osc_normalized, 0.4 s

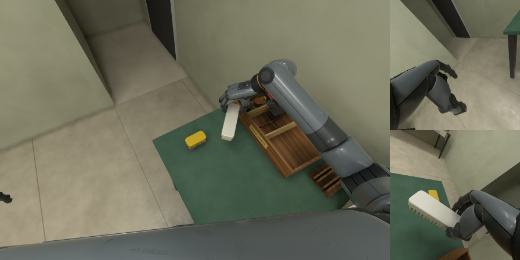R 542 -195 179, 1 0 -100, 36 93 0, 40, tips 17 17 124, 26 73 125, 6 73 124, -14 43 57. L 232 508 208, 0 1 -100, -100 -8 0, 46, tips 16 -4 123, 27 -88 125, 6 -44 75, -13 -40 66. Base. Head -6 58. Camera 119 -7 743, 52 -5 -85, -10 -100 0

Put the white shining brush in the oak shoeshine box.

[-0.015, -0.472, 0.044, -0.001, -0.006, -0.346, 0.47, 0.000, 0.000, 0.000, 0.000, 0.000, 0.000, 0.000, 0.000, 0.000, 0.000, 0.000, 0.000, 0.000, 0.000, 0.000, 0.000, 0.000, 0.000, 0.05, 0.000, 0.000, 0.000, 0.000, 0.000, 0.000, 0.000, 0.000, 0.000, 0.000, 0.000, 0.000, 0.000, 0.000, 0.000, 0.000, 0.000]
